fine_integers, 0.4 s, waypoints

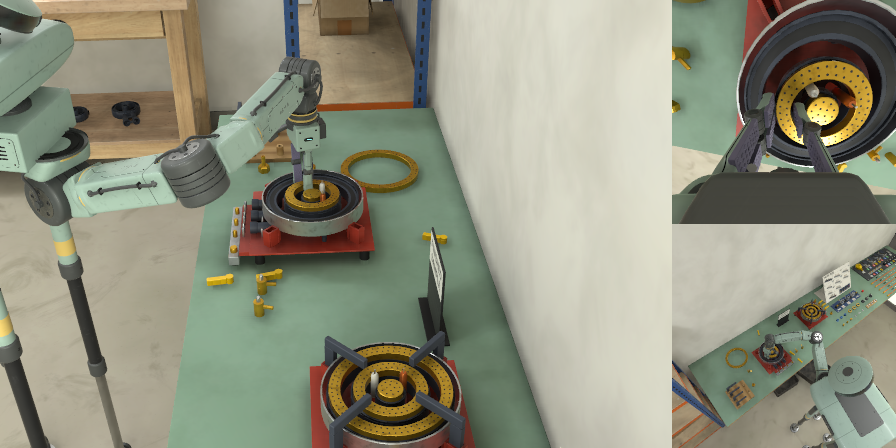R 654 253 109, 1 3 -100, 49 -87 -2, 24. Base. Camera 1027 -1223 1005, -17 81 -56, 98 19 -1
65410,25268,10908,-30157,-7842,-228,2415,0,0,0

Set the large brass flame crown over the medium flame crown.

65643,25707,12965,-30262,-7443,-230,3415,6,13,2
